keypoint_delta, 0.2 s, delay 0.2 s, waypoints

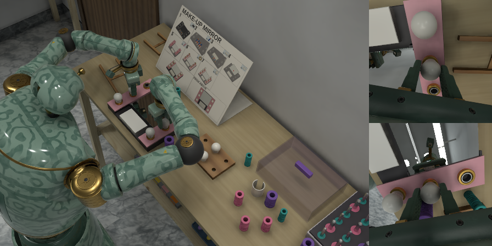R -71 1370 1055, 0 100 0, 82 0 58, 34. L -207 1370 1228, -1 100 0, -31 0 95, 35. Base. Camera 1438, 0 79 61, 100 0 0

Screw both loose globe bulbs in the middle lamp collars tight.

R501500500495500524505501474 L500500500528500496472500502 B500500500
